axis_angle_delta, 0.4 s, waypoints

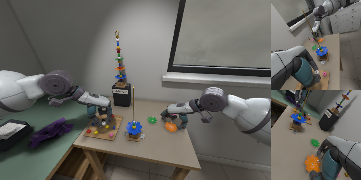R 657 -135 830, 1 0 -100, 49 87 0, 40, tips 22 17 145, 22 100 147, 9 54 93. L 541 221 911, -11 -8 -99, -60 80 0, 4, tips 22 -40 152, 25 -73 154, 9 -56 79. Base. Head 10 30. Camera 263 16 1268, 85 15 -50, 17 -99 0

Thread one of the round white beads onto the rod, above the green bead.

right position: 0.0 0.0 0.0; gripper: 4.1; thumb: -0.1 0.0 0.0; index: 0.0 0.0 0.0; middle: 0.0 0.0 0.1
left position: 0.6 -3.2 9.2; rotation: 0.00 0.10 -0.99 5.5; gripper: 0.0; thumb: 0.1 -1.1 -0.3; index: 0.2 1.2 -0.4; middle: 0.0 0.0 0.0
base: 0.0 0.0 0.0
